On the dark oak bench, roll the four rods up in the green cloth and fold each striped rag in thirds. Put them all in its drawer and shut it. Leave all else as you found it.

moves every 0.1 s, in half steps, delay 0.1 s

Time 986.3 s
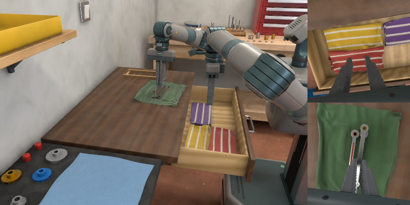C526 R507622541497600492405500532010e570579601 L558616482503600498522502598030e574557402

hold
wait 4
R502496504
hold
hold
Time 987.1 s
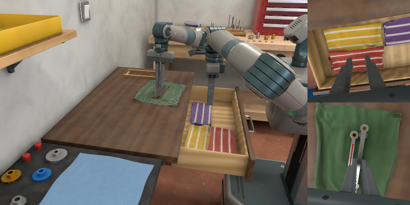C526 R507623541497600492405500532010e570579601 L558616482503600498522502598030e574557402

hold
R503502501
R503506501
R503512501
R501514502
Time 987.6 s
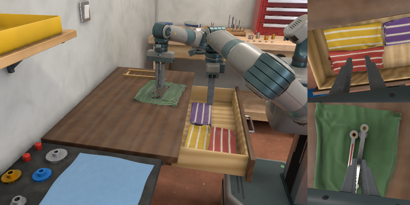C526 R507623541497600492405500532010e570579601 L558616482503600498522502598030e574557402

R501516502
R501516502
R501512502
R501508502
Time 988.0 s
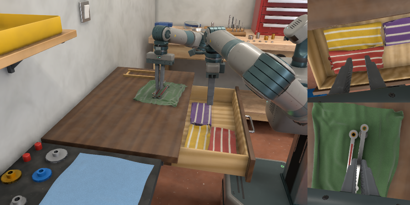C526 R506626541497600492405500532010e570581601 L558616482503600498522502598030e574557402

hold
R503500501500500500507
hold
R503500501500500500510
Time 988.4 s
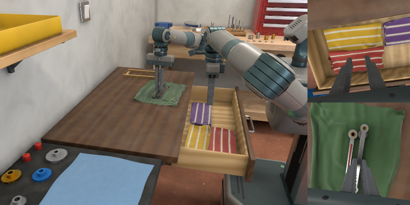C526 R506628541497600492405500532010e569582602 L558616482503600498522502598030e574557402

hold
hold
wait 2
R503498501500500500493
hold
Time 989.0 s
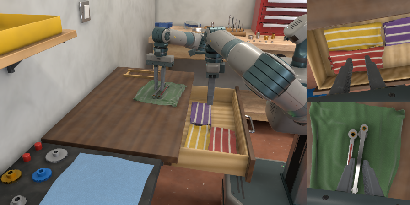C526 R506628541497600492405500532020e569582602 L558616482503600498522502598030e574557402

hold
R503496501498500501506
hold
hold
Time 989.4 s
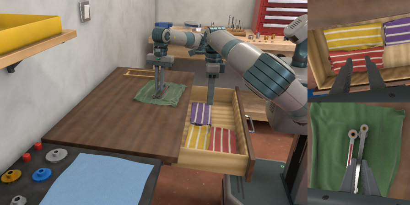C526 R506628541497600492405500532016e569582602 L558616482503600498522502598030e574557402

R503498501500500500500
hold
hold
hold
